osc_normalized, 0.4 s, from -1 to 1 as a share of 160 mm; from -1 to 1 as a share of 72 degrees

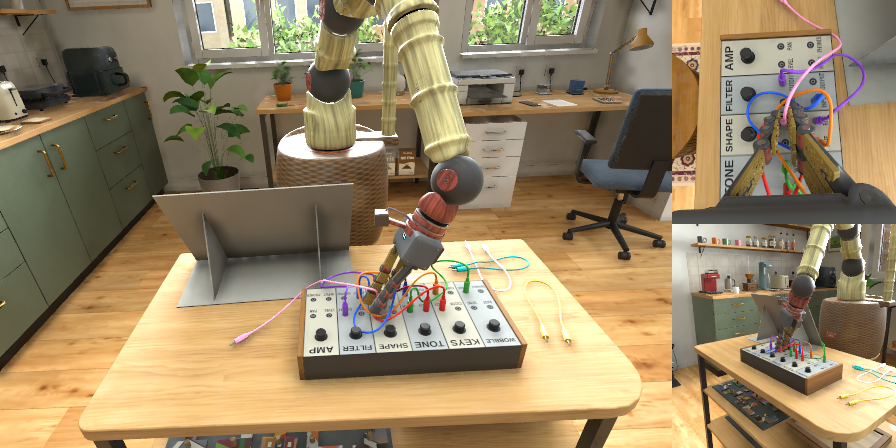R 635 73 88, 0 -46 -89, -100 0 0, 10. Base. Camera 1210 -8 576, -88 1 -48, 3 100 -4

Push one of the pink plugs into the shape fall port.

[-0.002, -0.015, -0.019, 0.036, -0.003, 0.000, 0.99, 0.000, 0.000, 0.000]
